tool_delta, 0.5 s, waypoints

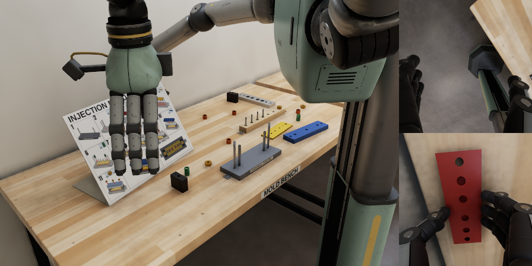R -230 630 1374, 1 100 -2, 69 -2 -72, 45, tips 0 -32 145, 23 31 147, 0 31 147, -23 31 147. L -97 242 471, 0 100 0, -2 0 100, 126, tips 0 76 145, 23 -74 147, 0 -74 147, -23 -74 147. Base. Camera 655, -2 45 89, 100 4 0

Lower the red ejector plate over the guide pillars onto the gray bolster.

R500501501500500500477t500506500i500493500m500492500r500492500 L500500500500500500500 B500500500
